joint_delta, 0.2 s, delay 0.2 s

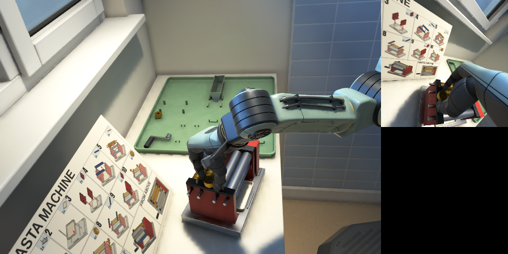R joints -83 34 79 -37 -103 69, 268 607 154, 0 0 -100, 100 4 0, 19, tips 20 30 148, 20 83 150, 8 52 88, -14 48 78. Torso joints 689. Base. Camera -211 913 720, 70 -40 -59, -56 -82 -11

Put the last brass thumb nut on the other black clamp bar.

R500500505499496497499t500500500i500500500m500500502r500500500
